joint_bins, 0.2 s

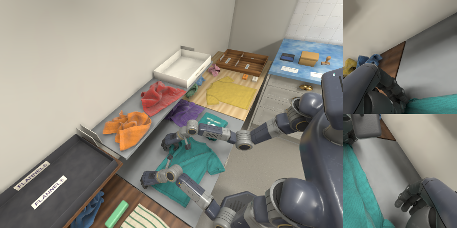R joints -17 43 -9 61 11 -60 -10, 637 46 67, 12 3 -99, 83 55 12, 36, tips 15 21 124, 21 72 125, 4 72 125, -13 73 121, -28 75 109. L joints 20 29 -29 73 -18 -56 41, 646 270 25, 23 11 -97, -88 -41 -26, 0, tips 13 -47 122, 21 -51 124, 4 -55 124, -12 -50 122, -27 -51 109. Torso joints 582. Base. Camera 250 497 978, 43 -56 -71, -84 -54 -8

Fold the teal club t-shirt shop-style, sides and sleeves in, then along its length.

121 129 130 122 108 130 161 95 128 128 128 128 128 128 128 128 128 128 128 128 128 128 128 128 128 128 128 128 128 128 0 128 128 128 128 128 128 128 128 128 128 128 128 128 128 128 128 128 128 128
